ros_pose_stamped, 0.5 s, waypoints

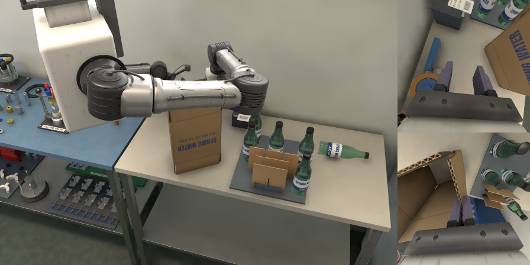R 467 50 1208, 1 5 -100, 98 -22 0, 3. L 427 307 1037, 59 -39 -71, -54 -84 1, 44. Base. Camera -27 -1029 2039, 27 71 -66, 93 -37 -3
right_pose: {position: {x: 0.4674, y: 0.0499, z: 1.2084}, orientation: {x: -0.780, y: -0.625, z: -0.020, w: 0.016}}
right_gripper: {position: 0.0027}
left_pose: {position: {x: 0.4266, y: 0.3073, z: 1.0371}, orientation: {x: 0.888, y: -0.260, z: 0.363, w: 0.112}}
left_gripper: {position: 0.0437}
base: {forward: 0.0000, left: 0.0000, turn_left: 0.000}

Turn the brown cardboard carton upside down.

right_pose: {position: {x: 0.4669, y: 0.0591, z: 1.2056}, orientation: {x: -0.778, y: -0.628, z: -0.007, w: 0.003}}
right_gripper: {position: 0.0005}
left_pose: {position: {x: 0.4266, y: 0.3071, z: 1.0371}, orientation: {x: 0.887, y: -0.260, z: 0.364, w: 0.113}}
